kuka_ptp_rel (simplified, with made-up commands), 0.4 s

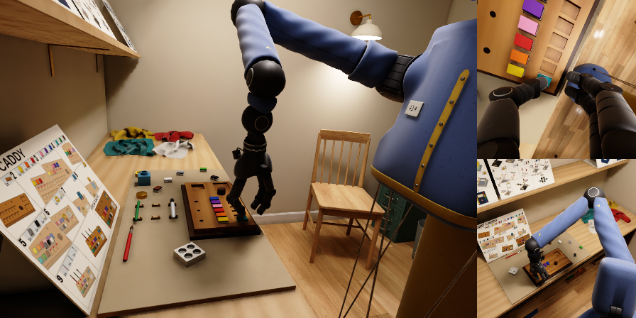R joints 111 18 -121 121 -67 9 -19, 588 -52 873, -4 -12 -99, -89 -45 9, 32, tips 0 -27 176, 15 27 178, -15 27 178. Torso joints 658. Base. Camera 740 646 1237, -15 -94 -30, -99 13 8

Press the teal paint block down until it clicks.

PTP_REL {A1 2.02, A2 3.21, A3 0.49, A4 1.46, A5 -0.86, A6 1.02, A7 -1.29}
GRIP(43.5)
SET_thumb({thumb_x 0.0, thumb_y -4.1, thumb_z -1.2})
SET_index({index_x 0.0, index_y 5.6, index_z 0.1})
SET_middle({middle_x 0.0, middle_y 4.9, middle_z -0.9})
SET_base({forward 0.0, left -0.2, turn_left -0.07})
